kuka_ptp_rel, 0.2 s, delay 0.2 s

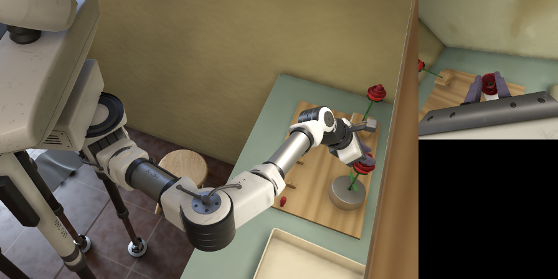R joints 46 104 -93 103 -122 56 67, 910 70 225, 76 8 -64, 10 -99 0, 29. Torso joints 611. Base. Camera 527 -522 998, -4 62 -78, 100 7 0

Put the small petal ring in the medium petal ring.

PTP_REL {A1 -0.02, A2 -0.19, A3 -0.16, A4 0.03, A5 -0.29, A6 -0.06, A7 0.13}
GRIP(24.7)
